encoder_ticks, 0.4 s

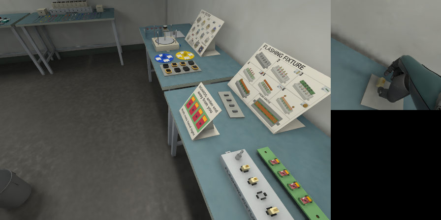R joints 82 47 -102 43 64 -55 68, 677 -530 45, -1 0 -100, 54 -84 -1, 19, tips 15 23 124, 15 71 125, 6 43 74, -10 40 66, -21 39 59. Torso joints 671. Base. Camera 127 31 595, 63 31 -71, 44 -90 0
2978,2585,884,2539,2777,1424,2824,19,15,23,124,15,71,125,6,43,74,-10,40,66,-21,39,59,671,0,0,2048

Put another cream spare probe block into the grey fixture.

2959,2579,888,2527,2775,1446,2817,19,15,23,124,15,71,125,6,43,75,-10,40,67,-21,39,60,672,0,0,2048
